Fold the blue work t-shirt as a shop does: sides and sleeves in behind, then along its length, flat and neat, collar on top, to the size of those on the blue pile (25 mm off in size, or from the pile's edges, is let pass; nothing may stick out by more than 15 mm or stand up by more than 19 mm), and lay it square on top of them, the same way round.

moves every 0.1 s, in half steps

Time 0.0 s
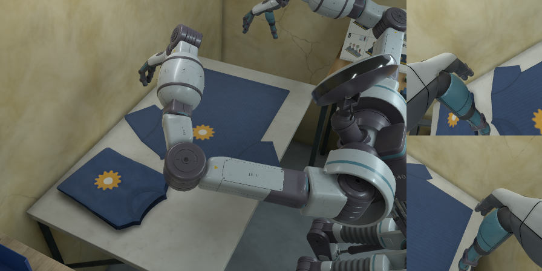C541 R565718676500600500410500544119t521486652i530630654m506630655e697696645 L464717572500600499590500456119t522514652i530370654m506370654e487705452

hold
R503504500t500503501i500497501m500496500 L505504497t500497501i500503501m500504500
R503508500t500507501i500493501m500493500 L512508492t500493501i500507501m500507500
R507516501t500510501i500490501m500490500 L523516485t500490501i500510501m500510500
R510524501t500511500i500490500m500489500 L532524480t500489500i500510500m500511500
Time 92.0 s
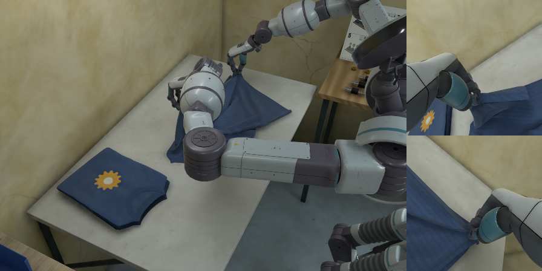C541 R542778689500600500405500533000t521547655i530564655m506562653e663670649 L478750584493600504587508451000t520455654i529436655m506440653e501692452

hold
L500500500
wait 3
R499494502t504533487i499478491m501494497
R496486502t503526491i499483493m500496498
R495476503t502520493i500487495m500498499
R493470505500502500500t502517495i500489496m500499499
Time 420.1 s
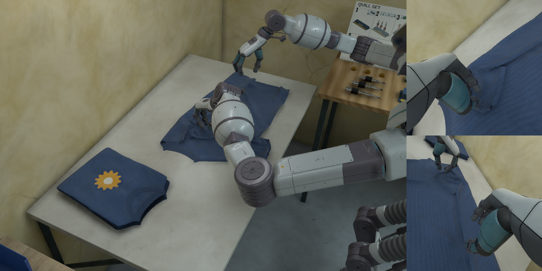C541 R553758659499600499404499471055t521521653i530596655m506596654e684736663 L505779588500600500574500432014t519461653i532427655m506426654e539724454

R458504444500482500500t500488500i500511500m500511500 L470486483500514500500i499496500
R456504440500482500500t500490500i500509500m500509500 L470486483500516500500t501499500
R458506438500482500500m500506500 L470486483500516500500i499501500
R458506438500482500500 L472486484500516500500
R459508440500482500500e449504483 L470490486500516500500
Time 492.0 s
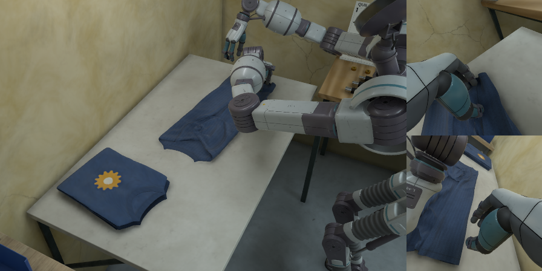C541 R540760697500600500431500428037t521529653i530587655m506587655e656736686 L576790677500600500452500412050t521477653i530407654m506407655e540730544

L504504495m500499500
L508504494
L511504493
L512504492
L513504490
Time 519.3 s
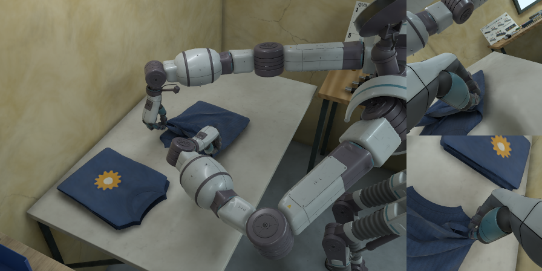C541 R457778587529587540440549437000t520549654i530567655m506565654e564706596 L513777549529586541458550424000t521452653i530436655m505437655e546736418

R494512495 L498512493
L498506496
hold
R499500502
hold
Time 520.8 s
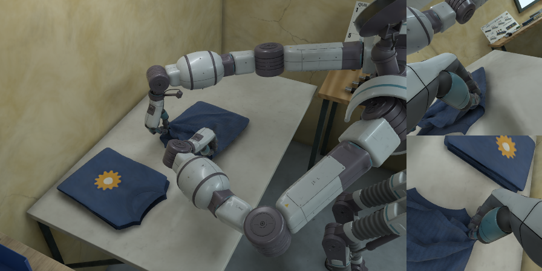C541 R460781584528587541440549437000t520549654i530567655m506565654e565709602 L509780551529587541458550424000t521452653i530436655m505437655e544739421

R516506493 L487506512
R516506490 L487506512
R514504493 L488504511e491500514
R514504493 L489504509e491498511
R509504495 L492504506
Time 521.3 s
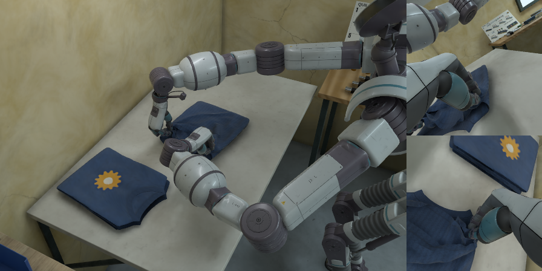C541 R463782582529587540440549437000t520549654i530567655m506565654e567711609 L506782554529587541458550424000t521452653i530436655m505437655e542739425

R507504495 L493502505
hold
R501500498 L499500502
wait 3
Rt503518494i499489496m500496498 Lt502485495i500510496m501504497
Rt502505497i500500498m500505499 Lt502496498i500499499m500495499
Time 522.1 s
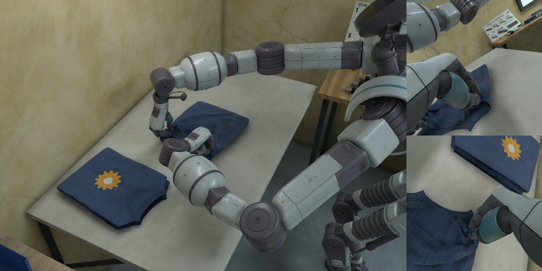C541 R464782581529587540440549437000t520549654i530567655m506565654e568712610 L505782554529587541458550424000t521452653i530436655m506437655e542740426

R498498499t501490499i500514501m500513500 L500498497t501509500i500486500m500484501
R498498496t501485499i500516500m500516500 L498498496499500502500t501514501i499483500m500483501
R498498496499500502500t501483501i500514500m500513501 L498496496t501516501i500483500m500486500
R498498496t500491500i500505499 L497496497499500502500t500508500i500492500
R497498497499500502500t500497500m500502500 L497498497497500500500i500498500
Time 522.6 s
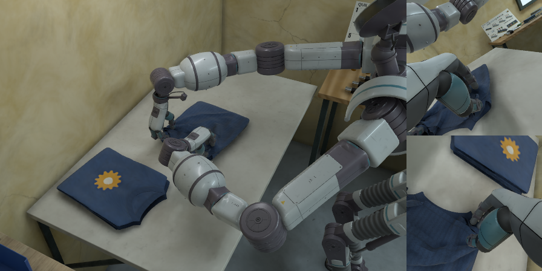C541 R463782581528587540440548436028t521534653i530583655m506582655e568712610 L505781553528587540457549424028t522466653i530417655m505418654e542739425

R497496497497500500500i500499500 L497498497
R497498497 L498498496499500502500
R498498499499500502500e500494506 L498498496499500502500
R500498497e500494506
R500498500499500502500e500496506
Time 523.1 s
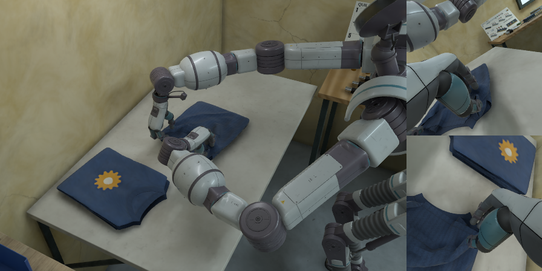C541 R463781580528588539440547436028t521534653i530582655m506582654e568711610 L504781553527588539457548423028t522466653i530418655m505418654e542738425

L500500500499500502500
hold
hold
hold
R497500495499500502500 L497500495499500502500
R492500488496500502500 L492500488496500502500
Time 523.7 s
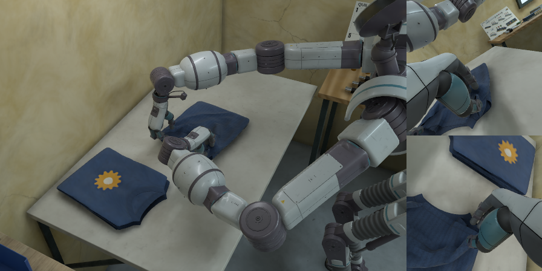C541 R463781580527588538439546435028t521534653i530582655m506582654e568711610 L504781552527588538457547423028t522466653i530418655m505418654e542738425

R487502481493500505500 L487500481495500503500
R484502476492500506500 L484502476493500505500
R481502473491500508500 L479502472489500507500
R478500471488500508500 L478500471488500508500
R481498473487500510500 L481498473487500510500
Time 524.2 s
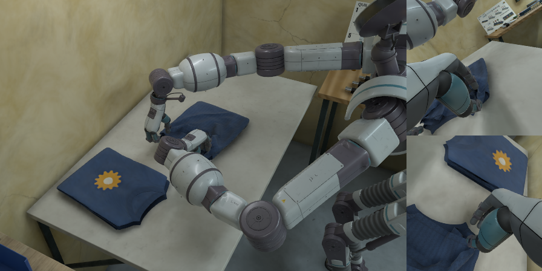C541 R458782573523592531437538432028t521534653i530582655m506582654e567712606 L500781546522592532455539420028t522466653i530418655m505418654e541735423

R485498477487500510500 L485498477487500510500e494474492
R489496485491500508500 L489496485488500508500
R492494488492500506500e503494513 L491490489491500505500
R493486489492500506500e501488517 L495488491493500505500
R495478493492500506500e502486523 L494478492493500505500
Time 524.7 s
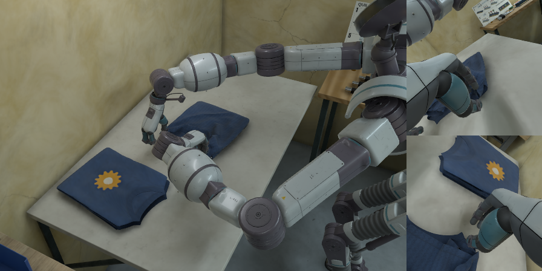C541 R455780569517596523435528430028t521534653i530582655m506582654e567712608 L497780542517596523452529417028t522466653i530418655m505418654e540730422

R495468493491500505500e502484520 L495468493493500505500
R497464495493500505500e502478520 L497462495493500505500
R497458497493500505500e501470524 L498456496493500505500
R498452496493500505500e502470525 L498452496493500505500
R498454499492500504500 L500454497493500505500
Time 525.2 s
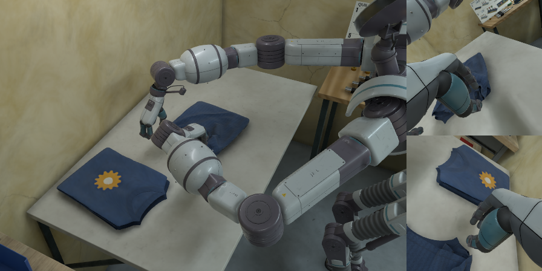C541 R454771567512598517434521428028t521534653i530582655m506582654e568706614 L496771540512598518451522415028t522466653i530418655m505418654e539725421

R500460500 L498458499495500503500
R500468500496500502500 L500468500496500502500
R500476500497500503500 L498478499
R500488500 L500488500499500502500
hold
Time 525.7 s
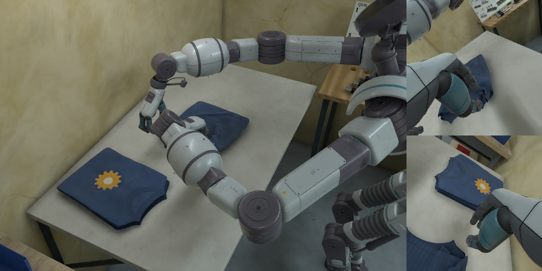C541 R454763567510598514434517427028t521534653i530582655m506582654e569704617 L495763540510598515451518415028t522466653i530418655m505418654e538722421

hold
hold
R505498507498502499500t500496500i500504500m500504500
R513494516497504500500t500493500i500508500m500508500
R522490529497506503500t500490500i500510500m500510500
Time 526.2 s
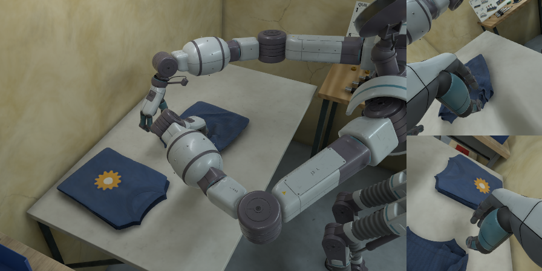C541 R455763569510599513432516428038t521529653i530587655m506587654e570704620 L495763539510598515451518415028t522466653i530418655m505418654e538722421

R532488537496508505500t500489500i500511500m500511500
R540488546493510505500t500488500i500511500m500511500e539500587
R546488551492510506500t500488500i500511500m500511500
R549488554492512506500t500488500i500511500m500511500
R552490554493512505500t500488500i500511500m500511500
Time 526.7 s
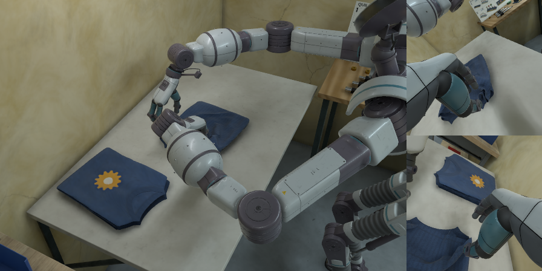C541 R466760580505600508425509434073t521512653i530604655m506605654e580705641 L495763540510598515451518415028t522466653i530418655m505418654e538722421

R550492552492512504500t500489500i500511500m500511500
R551492551492512504500t500489500i500511500m500511500
R551496551492512504500t500492500i500508500m500508500e562504573
R553498549493512505500
R553500549493512505500
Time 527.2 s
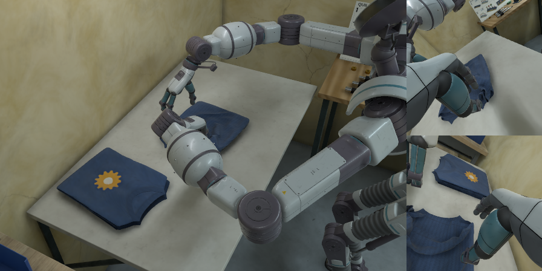C541 R478758593501600501418502442099t521498653i530617655m506617654e596707661 L495763540510598515451518415028t522466653i530418655m505418654e538722421

R552502547495512503500
R554502545497512500500
R553504542500512500500e555496546
R553508542500512500500e555494543
R555510541500512500500
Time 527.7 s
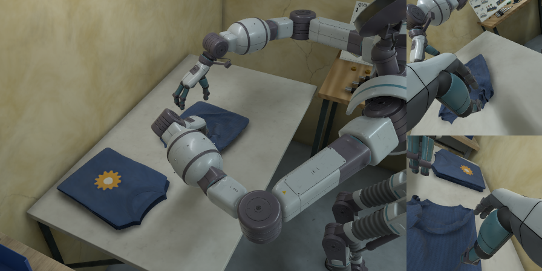C541 R492760604499600500413499451099t521498653i530617655m506618654e611708674 L495763540510598515451518415028t522466653i530418655m505418654e538722421

R557514540498510499500
R557516540500510497500
R556520539500512497500
R557520538500512500500
R560524535500512500500e560500532
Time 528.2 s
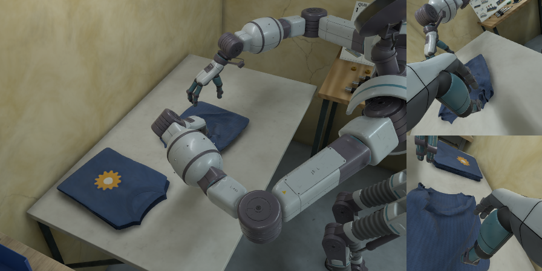C541 R506764614499600500408499460099t521498653i530617655m506618654e626710683 L495763540510598515451518415028t522466653i530418655m505418654e538722421

R560524535500510500500
R552524531498510499500
R546522526500508497500
R534518518501506498500
R524512512501504498500
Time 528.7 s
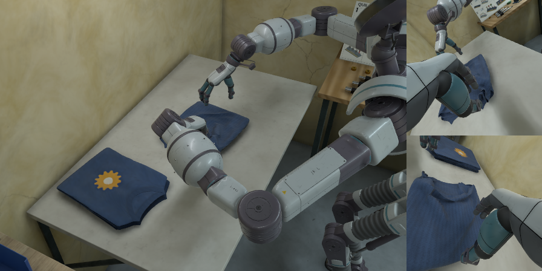C541 R518769620500600500406500467099t521498653i530617655m506618654e639711689 L495763540510598515451518415028t522466653i530418655m505418654e538722421

hold
R504502501
hold
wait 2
L499498504498496499500t500504500i500496500m500496500
R500502500500502500500 L498498509498492499500t500507500i500493500m500493500
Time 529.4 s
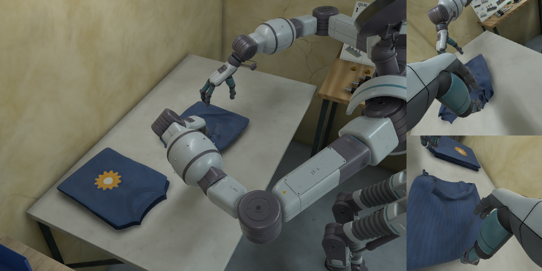C541 R519770620500600500405500468099t521498653i530617655m506618654e640711689 L495763540510598514452517414029t522467653i530417655m505417654e538722421

R502504501500504500500 L497496516497486500500t500510500i500490500m500490500
R502506501500504500500 L496494520499482502500t500510500i500490500m500491500
R502506501499504502500 L495492527496476502500
R502506501499506502500 L496494530497472500500i500497500
R502506501500506500500 L496494533497470500500e498488496
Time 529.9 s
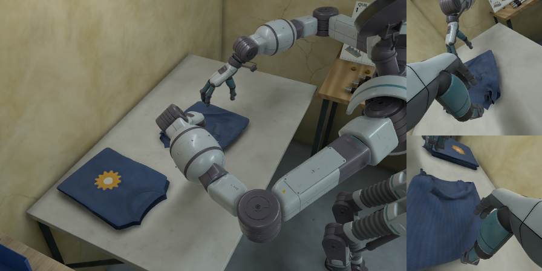C541 R519771621500600499404500471099t521498653i530617655m506618654e641712689 L494762545507599513467515407053t521478653i530405655m505406654e537721421

R502506501500506500500 L496496530496470502500
R502506501500506500500 L494496532496470502500
R502506501500506500500 L496498533497470503500
R502508501500506500500 L497498531497470503500
R503510500500506500500 L496496530497470503500
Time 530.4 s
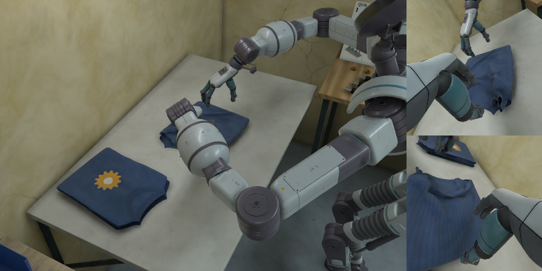C541 R519773621500600499403500476099t521498653i530617655m506618654e642713689 L493761553503599510492511401053t521479653i530405655m505405654e536719422

R503508500500506500500 L497496531497470500500
R503508500500506500500 L497498531497470500500
R502508501500506500500 L497500531496470502500
R503510503500506500500 L497500531496470502500e489490517
R502508501500506500500 L499500533496470502500
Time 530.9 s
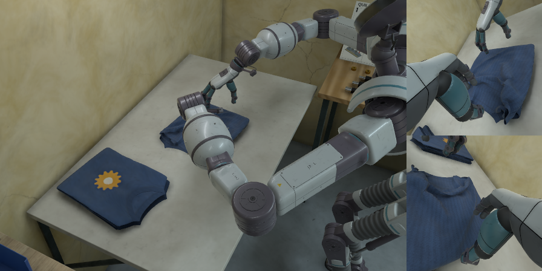C541 R520775621500600499402500482099t521498653i530617655m506618654e642715689 L492761561500600507518507402053t521479653i530405655m505405654e534718425

R502508501500506500500 L500498531497470503500
R503510500500508500500 L500502531497470500500
R503508500502510501500 L499500533497470500500
R503508500502510501500 L499504536498470499500
R503508500500510500500 L500506537500470500500
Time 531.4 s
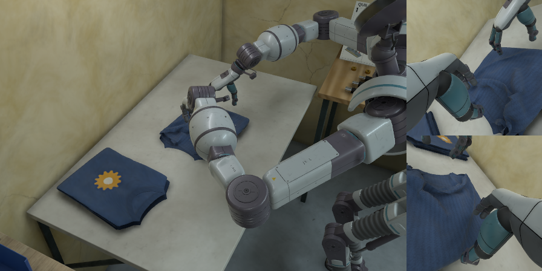C541 R521777621500600500401500489099t521498653i530617655m506618654e642716689 L491761569499600504543504410053t521479653i530405655m505405654e530718432

R503508500500510500500 L502510538500470500500
R502506501500510500500e497498500 L501510540497470500500
R503508500500510500500 L501514540497470500500
R502508501500510500500 L500516537497470500500e484512550
R503510500500510500500 L502518535498470499500e487512547
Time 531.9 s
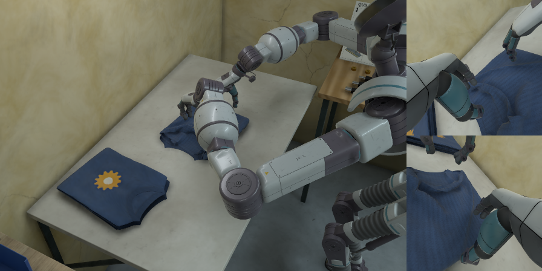C541 R521779621500600499400500498099t521498653i530617655m506618654e642717689 L491764578499600503565503424053t521479653i530405655m505405654e527722443

R503508500500510500500 L503518534498470499500e489514548
R503510500500510500500 L503524531498470499500e490520549
R500510500500510500500 L501526527497470500500
R500512500500510500500 L500526521497470500500
R501514498500510500500 L500526518497470500500
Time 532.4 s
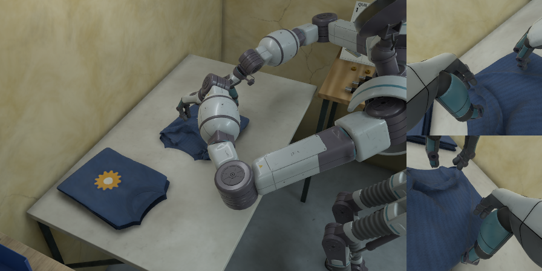C541 R522781621500600499400500506099t521498653i530617655m506618654e642719688 L492770586500600501583501444053t522479653i530405655m505405654e524727455

R501518498500508500500 L503532513498474499500
R501522498500506500500 L504538508500482500500
R500524500 L502544501500490500500
R500524500 L500546500e506516502
R500522500 L500542500
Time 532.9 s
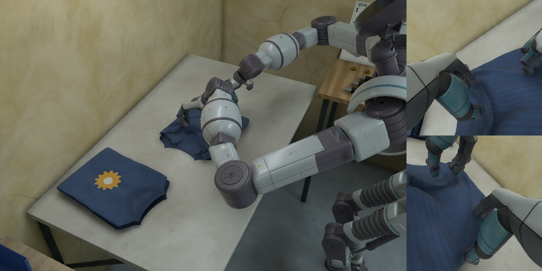C541 R522787621500600499401500511099t521498653i530617655m506618654e642722687 L492779587500600500590500457053t522479653i530405655m505405654e525732459

R500518500 L500532500
R500510500 L502518501
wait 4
Rt501500500
hold
hold
hold
R500502500
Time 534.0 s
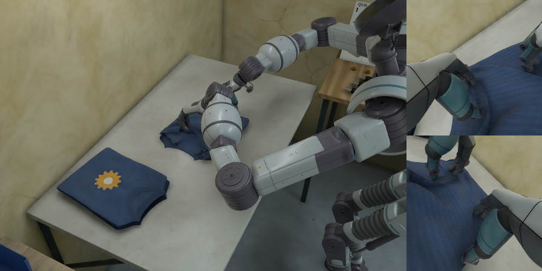C541 R522789621500600499401500511099t522498653i530617655m506618654e642723687 L492783588500600500590500456053t522479653i530405655m505405654e526734459

R500506500i500501499
R500508500
R500508500t499500500
R500508500
R500508500
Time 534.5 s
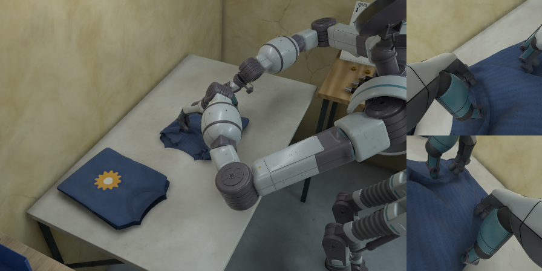C541 R522790621499600499401499511100t521498653i530618654m506617654e642724687 L492783588500600500590500456053t522479653i530405655m505405654e526734459

hold
R500508500i500500501
hold
R500508500
R500510500m500501500
Rm500501501
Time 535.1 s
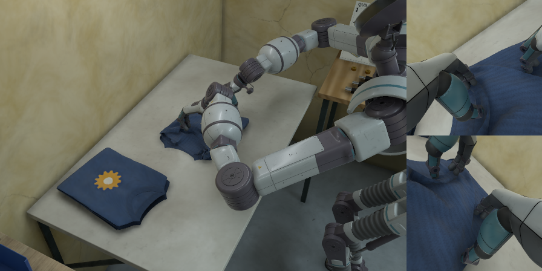C541 R522790621499600500401499511099t521498653i530618655m506617654e642725687 L492783588500600500590500456053t522479653i530405655m505405654e526734459

Rm500502501
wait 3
R499512502t500501501
hold
hold
Rm500501500
Rt500504500i500498500m500499500 L497504500
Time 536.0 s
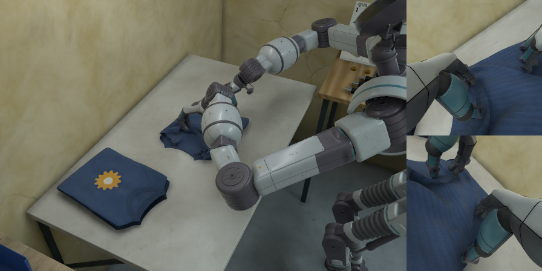C541 R522790621498600500401498511099t521498654i530618655m506617655e642725686 L492783588500600500590500456053t522479653i530405655m505405654e526734459

Rt500509501i500495501m500497500 L497510500
R502510501t500512501i500493501m500496500 L497516500
Rt500508500 L499518502
R503512500t500502500i500497500 L499518502
Rt500498500 L500516500
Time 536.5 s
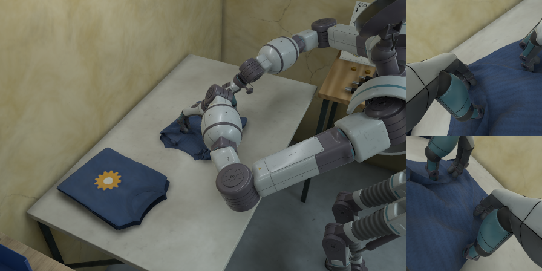C541 R521790621498600500401498511087t521507654i530614655m506615654e642725686 L492786588500600500590500456053t522479653i530405655m505405654e526735459

Rt500497500 L500514500
Ri500499500
Rt500497499
Rt500497499
hold
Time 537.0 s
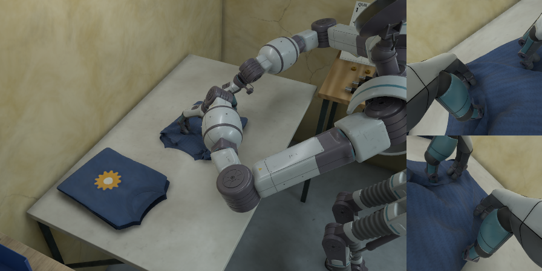C541 R521790621498600500401498511091t521504654i530615655m506615654e642725686 L492788588500600501590500456053t522479653i530405655m505406654e527736459

Rt500498500i500499500
hold
L497502500
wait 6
Rt501499500
L499504502i500500499
hold
hold
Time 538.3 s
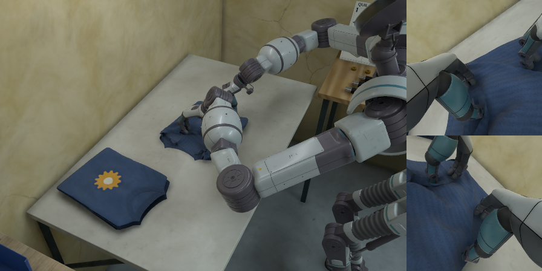C541 R521791621498600500401498511093t521502654i530615655m506615654e642725686 L492788588500600501590500456053t521479653i530406654m505406654e527736459

Ri500499500
L498502499
Li500500501
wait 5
Li500499500
hold
hold
hold
L497502497
L495504496
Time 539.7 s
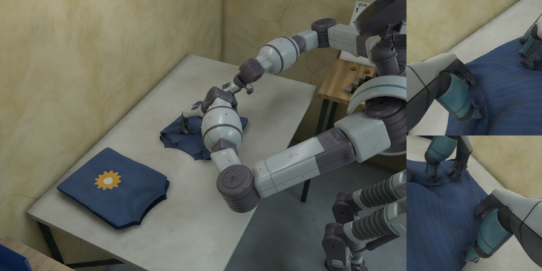C541 R521791621498600500401498511093t521502654i530615655m506615654e642725686 L492788587500600501590500456053t522479653i530405655m505406654e527736459

L494502492
L492502491
L489502488
L489504488
L489502485
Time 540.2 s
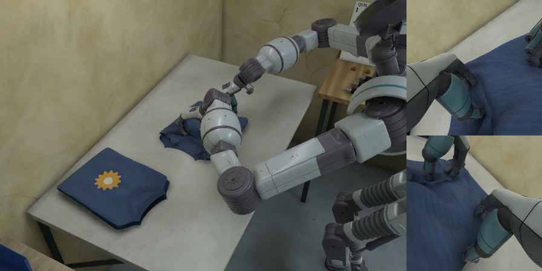C541 R521791621498600500401498511093t521502654i530615655m506615654e642725686 L490789585500600500590500456053t522479653i530405655m505406654e527736457

L489502485
L489502485t500500501
L490502487
L490502487
L490502487
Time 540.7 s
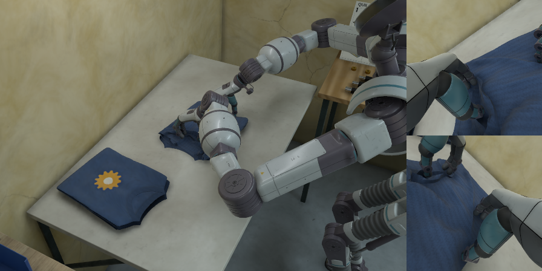C541 R521791621498600500401498511093t521502654i530615655m506615654e642725686 L488789581500600501590500456053t522479654i530405655m505406654e528736454

L489504488
L489504488
L489504485
L489502485i500501500
L490502487497500500500
